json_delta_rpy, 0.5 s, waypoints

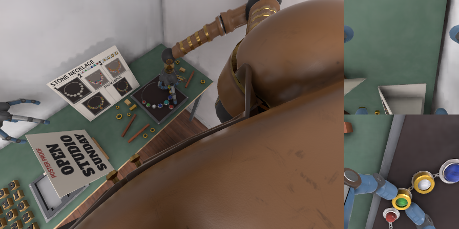R 532 -363 27, 0 0 -100, 35 94 0, 25, tips 0 -22 162, 135 0 166, 0 22 163, -135 0 166. L 737 417 168, 2 -20 -98, 68 72 -13, 190, tips 0 105 179, 105 0 179, 0 -105 179, -105 0 179. Base. Camera 84 -36 810, 31 -25 -92, -61 -79 0

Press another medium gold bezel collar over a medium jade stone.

{"right": {"position": {"x": -0.2, "y": 0.1, "z": -0.4}, "rotation": {"roll": 0.0, "pitch": -0.1, "yaw": 0.0}, "grip": 0.16, "thumb": {"thumb_x": 0.0, "thumb_y": -2.7, "thumb_z": 0.2}, "index": {"index_x": -2.2, "index_y": 0.0, "index_z": 1.4}, "middle": {"middle_x": 0.0, "middle_y": 3.0, "middle_z": 0.2}, "ring": {"ring_x": 0.2, "ring_y": 0.0, "ring_z": 0.3}}, "left": {"position": {"x": -0.1, "y": -0.3, "z": 0.2}, "thumb": {"thumb_x": 0.0, "thumb_y": 0.1, "thumb_z": 0.0}, "index": {"index_x": -0.1, "index_y": 0.0, "index_z": 0.5}, "middle": {"middle_x": 0.0, "middle_y": 0.1, "middle_z": 0.5}, "ring": {"ring_x": 0.1, "ring_y": 0.0, "ring_z": 0.5}}, "base": {"forward": 0.0, "left": 0.1, "turn_left": 0.0}}
